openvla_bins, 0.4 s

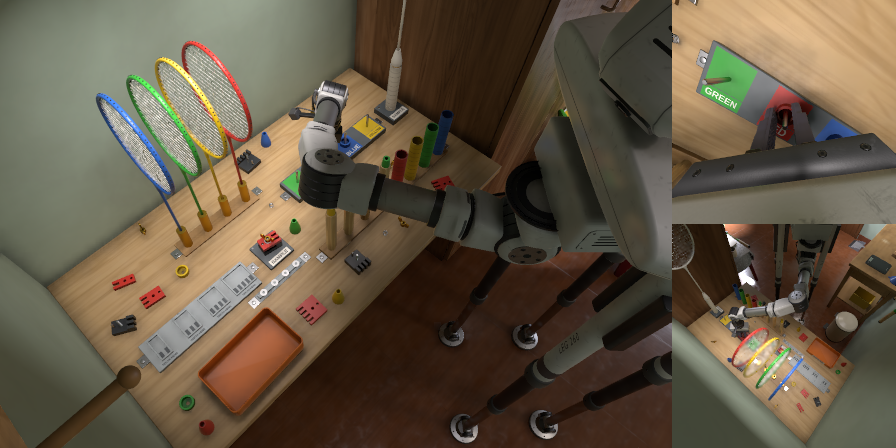R -47 -189 1335, -17 51 84, -2 -85 52, 22. Base. Camera 1092, 0 -52 -85

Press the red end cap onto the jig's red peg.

127 133 136 128 128 128 51 128 128 128
